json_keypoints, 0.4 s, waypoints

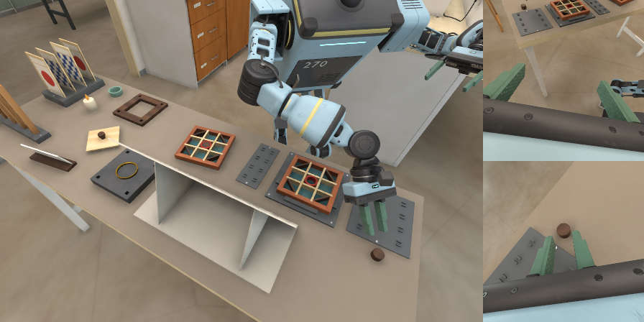R 762 -127 69, 75 7 -66, 10 -99 1, 27. L 369 297 199, 36 -78 -52, -93 -32 -17, 110. Base. Camera 970 -506 623, -65 12 -75, 17 98 1
{"right": {"points": [672.3, -135.4, 148.4, 759.6, -103.5, 68.8, 764.5, -150.5, 69.4]}, "left": {"points": [326.6, 390.0, 260.9, 308.6, 276.1, 187.9, 430.0, 317.1, 209.7]}, "base": [0.0, 0.0, 0.000]}

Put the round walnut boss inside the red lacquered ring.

{"right": {"points": [713.3, -127.8, 107.2, 799.4, -83.6, 27.1, 806.8, -157.5, 28.7]}, "left": {"points": [326.8, 390.1, 260.8, 308.7, 276.2, 187.8, 430.2, 317.2, 209.5]}, "base": [-0.2, 0.0, 0.000]}
